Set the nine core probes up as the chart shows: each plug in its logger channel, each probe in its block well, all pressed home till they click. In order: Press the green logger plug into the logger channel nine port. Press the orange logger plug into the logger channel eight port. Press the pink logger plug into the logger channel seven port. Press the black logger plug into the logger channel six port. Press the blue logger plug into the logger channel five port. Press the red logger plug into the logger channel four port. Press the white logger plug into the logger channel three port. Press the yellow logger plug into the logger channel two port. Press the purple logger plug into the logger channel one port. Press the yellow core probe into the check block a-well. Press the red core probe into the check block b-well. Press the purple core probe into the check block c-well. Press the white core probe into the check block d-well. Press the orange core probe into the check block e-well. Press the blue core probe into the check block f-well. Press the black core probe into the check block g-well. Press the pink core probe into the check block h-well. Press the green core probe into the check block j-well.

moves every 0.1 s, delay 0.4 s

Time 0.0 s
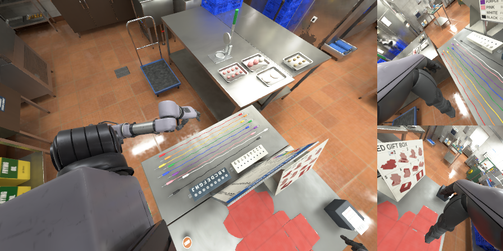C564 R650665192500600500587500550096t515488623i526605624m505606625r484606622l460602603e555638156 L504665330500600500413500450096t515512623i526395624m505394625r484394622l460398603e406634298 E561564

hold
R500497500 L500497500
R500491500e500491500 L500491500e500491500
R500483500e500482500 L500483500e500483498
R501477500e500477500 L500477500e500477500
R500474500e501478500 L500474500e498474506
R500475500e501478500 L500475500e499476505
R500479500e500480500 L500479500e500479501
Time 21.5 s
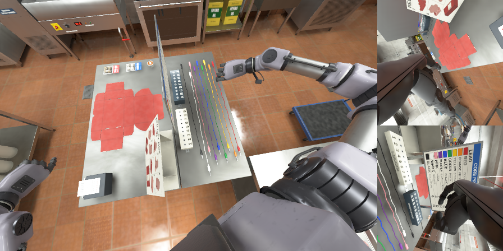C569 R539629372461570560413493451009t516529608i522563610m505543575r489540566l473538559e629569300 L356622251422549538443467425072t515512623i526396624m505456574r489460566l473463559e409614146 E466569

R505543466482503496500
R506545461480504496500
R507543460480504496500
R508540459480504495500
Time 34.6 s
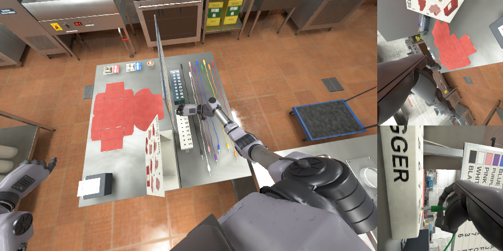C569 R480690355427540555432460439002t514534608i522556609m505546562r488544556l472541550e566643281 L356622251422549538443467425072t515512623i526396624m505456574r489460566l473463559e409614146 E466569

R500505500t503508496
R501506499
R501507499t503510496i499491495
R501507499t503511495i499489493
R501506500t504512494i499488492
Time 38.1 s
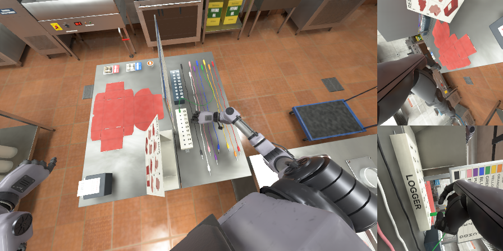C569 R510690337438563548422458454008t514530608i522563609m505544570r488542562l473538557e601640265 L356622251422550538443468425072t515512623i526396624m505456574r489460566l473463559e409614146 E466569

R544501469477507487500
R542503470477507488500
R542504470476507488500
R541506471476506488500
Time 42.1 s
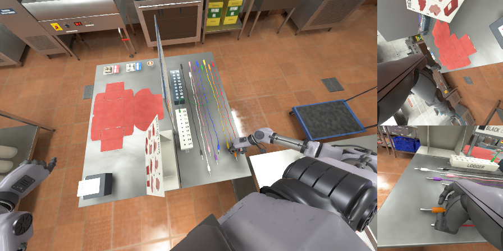C569 R576707283499591458402506516009t513529609i522563609m505544574r489540566l473538559e638605259 L356622251422549538443467425072t515512623i526396624m505456574r489460566l473463559e409614146 E466569

R497496513500503501500
R498499510
R499501506500501500500
hold
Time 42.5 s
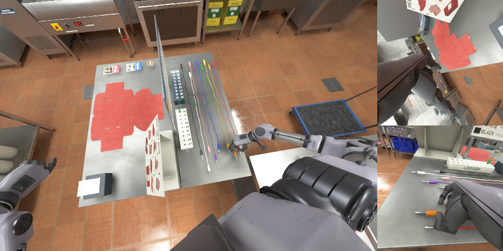C569 R575703287498590457402507517009t515529609i522563609m505544574r489540566l473538559e639601265 L356622251422549538443467425072t515512623i526396624m505456574r489460566l473463559e409614146 E466569

hold
hold
hold
R501503492500497500500
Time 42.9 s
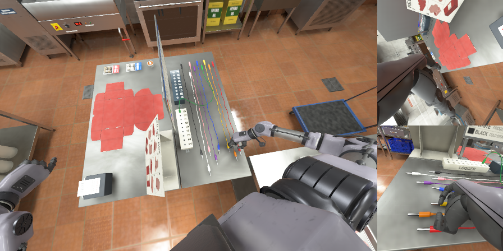C569 R574703291497590457402506520009t515529609i522563609m505544574r489540566l473538559e638601267 L356622251422549538443467425072t515512623i526396624m505456574r489460566l473463559e409614146 E466569

R502506484500494500500
R502508479500493500500
R502508480500494500500
R502510484500496500500
R502512489
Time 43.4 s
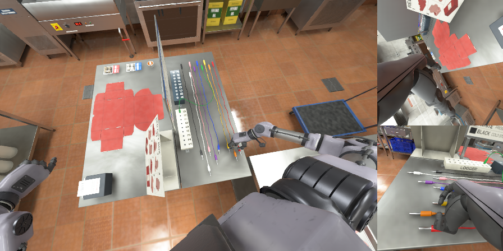C569 R575703289498590457402506517009t515529609i522563609m505544574r489540566l473538559e638602266 L356622251422549538443467425072t515512623i526396624m505456574r489460566l473463559e409614146 E466569

R501511494
R500509497
R500506499
R501504500
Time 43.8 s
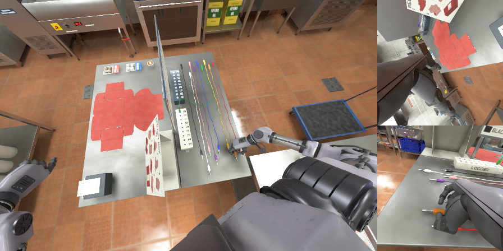C569 R576707282501590457401506510009t515529609i522563609m505544574r489540566l473538559e638606259 L356622251422549538443467425072t515512623i526396624m505456574r489460566l473463559e409614146 E466569

hold
Rm500500501
Rm500500502
hold
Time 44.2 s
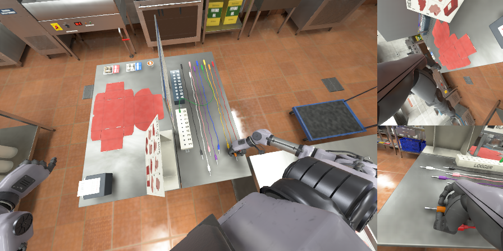C569 R576711280501590457401506510009t515529609i522563609m505544573r489540566l473538559e636611255 L356622251422549538443467425072t515512623i526396624m505456574r489460566l473463559e409614146 E466569

hold
Rt500501499i500499500
Rt500505499i500496500m500500501
Rt500505500i500495500
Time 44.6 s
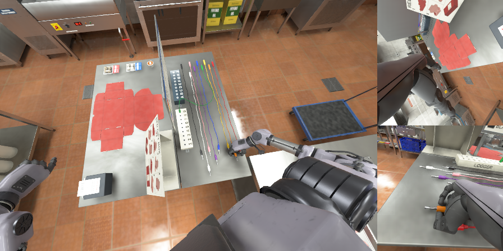C569 R576711280501590457401506510009t515530609i522563609m505543573r489540566l473538559e636611255 L356622251422549538443467425072t515512623i526396624m505456574r489460566l473463559e409614146 E466569

Ri500495500
Rt500498500i500495500
Rt500499499i500499499
Rt501504497i500496497m500500499r500500498l500500498
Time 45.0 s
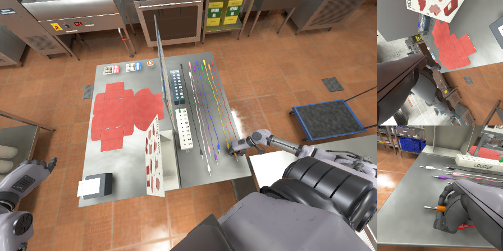C569 R576711280501590457401506510007t516531608i522562609m505543573r489540566l473538559e636611255 L356622251422549538443467425072t515512623i526396624m505456574r489460566l473463559e409614146 E466569

Rt501509496i500494495m500500497r500500497
Rt501510496i499493496m500500497l500500497
R500499499t501509497m500500497r500500497
R500496498m500500497r500500497l500500498
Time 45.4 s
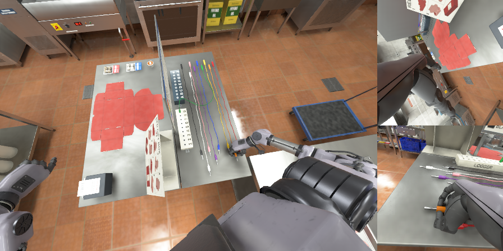C569 R576711280501590457401506510004t516532608i522557609m505543573r489540566l473538559e636611255 L356622251422549538443467425072t515512623i526396624m505456574r489460566l473463559e409614146 E466569

R501495494t501506498i500495498m500500497l500500498
R502495490t501503499i500497499m500500497r500500497l500500498
R502499488m500500497l500500498
R502503488m500500497r500501497l500501498
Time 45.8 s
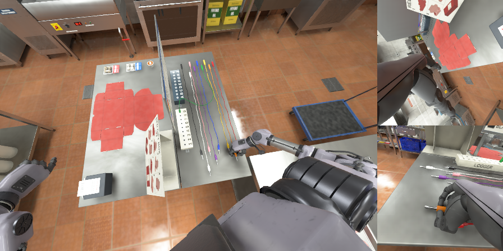C569 R576711280501590457401506510001t516534608i522557609m505543570r489540562l473538556e636611255 L356622251422549538443467425072t515512623i526396624m505456574r489460566l473463559e409614146 E466569

R501505492t500504499i499496499m500501498
R500505496
R500503499m500501499r500502499l500501499
Rt501505498i500495498
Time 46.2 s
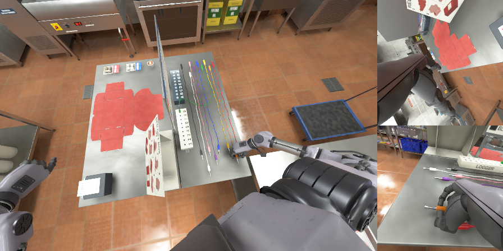C569 R577710276501590457401506510002t516534608i522557609m505544566r489540559l473538554e638607255 L356622251422549538443467425072t515512623i526396624m505456574r489460566l473463559e409614146 E466569

Rt501506497i500495497l500501499
Rt501507497i499494497m500500499l500501499
hold
Rt501503499i500498499
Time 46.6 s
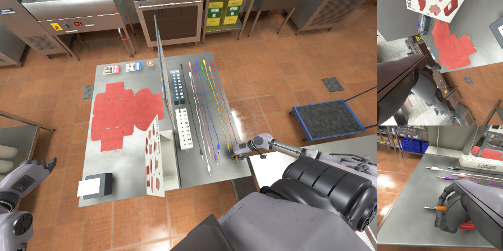C569 R577711274501590457401506510002t515534608i522557609m505545564r488542557l473539552e637609252 L356622251422549538443467425072t515512623i526396624m505456574r489460566l473463559e409614146 E466569

Rt500499500i500500501m500500501l500499501
Ri500501500
Rt500499500i500501500
Rt500499500i500501500
Rt500497500i500503500
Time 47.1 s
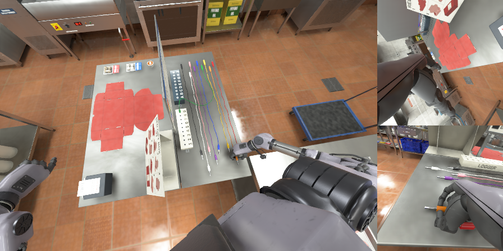C569 R577711274501590457401506510002t515534608i522557609m505545563r488543556l472540551e637609252 L356622251422549538443467425072t515512623i526396624m505456574r489460566l473463559e409614146 E466569

Rt500495500i500504500
Rt500496500
Rt500499500i500503500m500499504r500498504l500499503
Rt500501500m500499507r500497506l500499505
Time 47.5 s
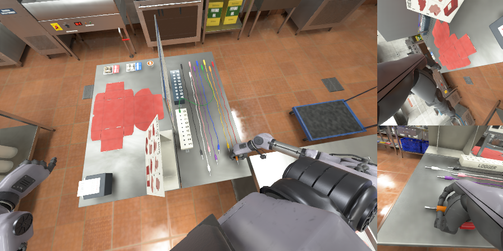C569 R577711274501590457401506510005t515532608i522558609m505545564r488543556l473539552e637609252 L356622251422549538443467425072t515512623i526396624m505456574r489460566l473463559e409614146 E466569

Rm500499507r500498507
R500499500m500500506r500499505l500500504
R500495500r500500504
R500490500r500500502
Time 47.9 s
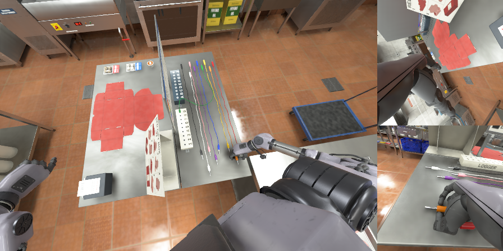C569 R577711274501590457401506510010t515528608i522562609m505544566r488542558l473538554e637609252 L356622251422549538443467425072t515512623i526396624m505456574r489460566l473463559e409614146 E466569

R500490501m500500501
R500491502
R499490506l500499501
R498487512500499500500
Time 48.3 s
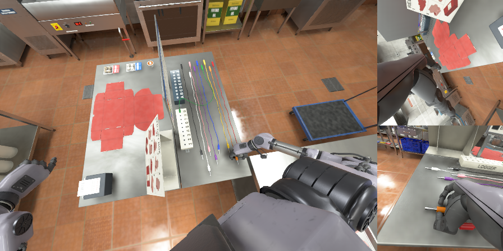C569 R577710274501590457401506510009t515529608i522563609m505544573r489540565l473538559e638608253 L356622251422549538443467425072t515512623i526396624m505456574r489460566l473463559e409614146 E466569

R497488518500498500500
R496491520500496500500
R496496517500496500500
R497500512
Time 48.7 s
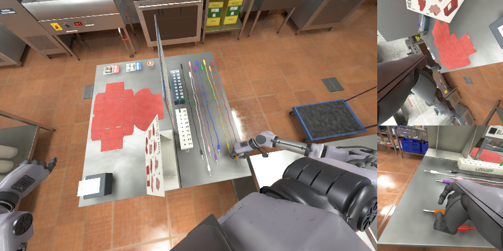C569 R577705276501590457401506510009t515529608i522563609m505544574r489540566l473538559e640602258 L356622251422549538443467425072t515512623i526396624m505456574r489460566l473463559e409614146 E466569

R499501507500499500500
R499501503
R500501501
hold
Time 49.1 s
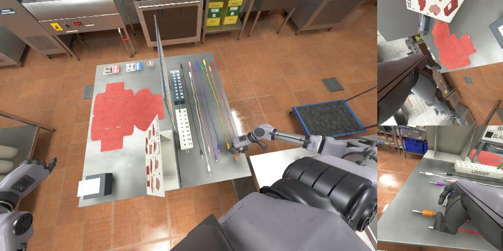C569 R575702284504590457400506505009t515529608i522563609m505544574r489540566l473537560e639601265 L356622251422549538443467425072t515512623i526396624m505456574r489460566l473463559e409614146 E466569

hold
R502507490500501500500
R503513481500502500500
R503516480
